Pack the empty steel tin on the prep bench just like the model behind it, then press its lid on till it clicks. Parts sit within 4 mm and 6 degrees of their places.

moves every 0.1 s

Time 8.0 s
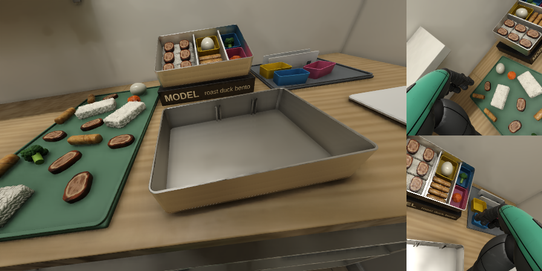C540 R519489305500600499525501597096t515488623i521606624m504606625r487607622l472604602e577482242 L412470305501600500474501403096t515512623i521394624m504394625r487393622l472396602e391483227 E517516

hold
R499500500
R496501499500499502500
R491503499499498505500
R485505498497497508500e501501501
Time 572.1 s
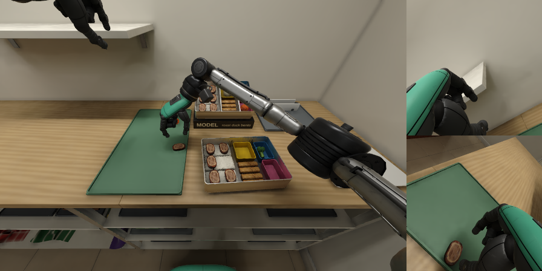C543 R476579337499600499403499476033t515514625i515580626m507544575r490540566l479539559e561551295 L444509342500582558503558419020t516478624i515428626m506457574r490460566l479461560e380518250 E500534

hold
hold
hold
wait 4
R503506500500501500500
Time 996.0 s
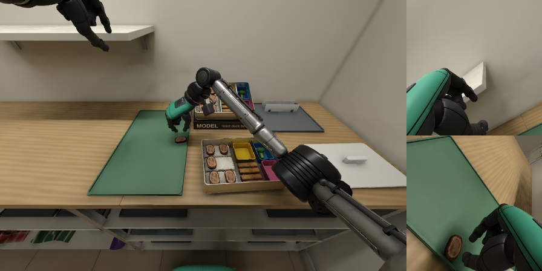C542 R477583349496598519401499483008t515529625i515560626m507544575r490540566l479539559e555565290 L444510342500582558503558419020t516478624i515428626m506457574r490460566l479461560e380519250 E500534

R499487499t500498500i499506500
R498492500t500491500i499513500
R497497500t500485500i499519500
Rt500483500i500519500
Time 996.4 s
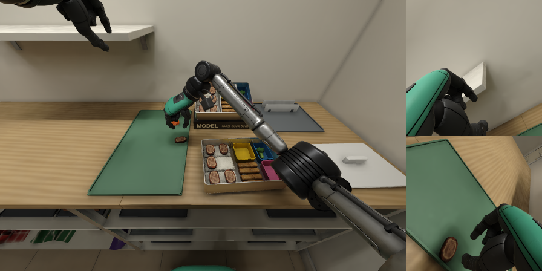C542 R476580349496598519401499483019t515523625i515570626m507544575r490540566l479539559e554564291 L444510342500582558503558419020t516478624i515428626m506457574r490460566l479461560e380519250 E500534

Rt500485499i500515499
hold
hold
Ri500501500
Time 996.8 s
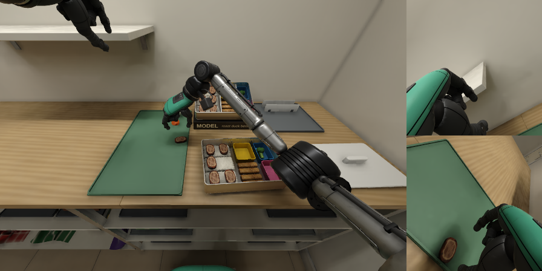C542 R476580349496598519401499483041t515509624i515585625m507544575r490540566l479539559e554564291 L444510342500582558503558419020t516478624i515428626m506457574r490460566l479461560e380519250 E500534

hold
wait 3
R501501500
R502506500500499501500
R504512500500499502500
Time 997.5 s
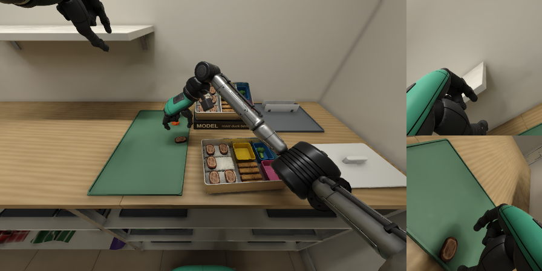C542 R477581349495598519402499482042t515508624i515585625m507544575r490540566l479539559e554564291 L444510342500582558503558419020t516478624i515428626m506457574r490460566l479461560e380519250 E500534

R503519500
R502523500
R500525500
R500524500
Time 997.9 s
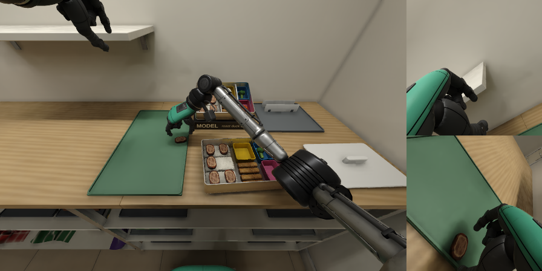C542 R477590349494598519402497482042t515508624i515585625m507544575r490540566l479539559e556569289 L444510342500582558503558419020t516478624i515428626m506457574r490460566l479461560e380519250 E500534

R500519500
R500513500
R500507500
hold
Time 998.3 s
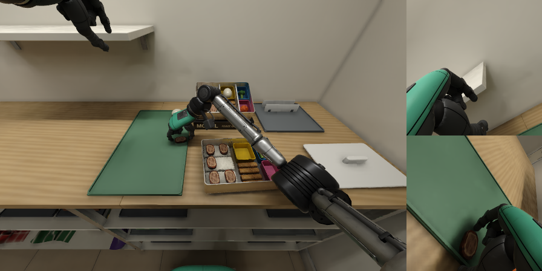C542 R477596349494598519402497482042t515508624i515585625m507544575r490540566l479539559e556571288 L444510342500582558503558419020t516478624i515428626m506457574r490460566l479461560e380519250 E500534

hold
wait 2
R500500499t500504500i500497500
Rt500506500i500495500
hold
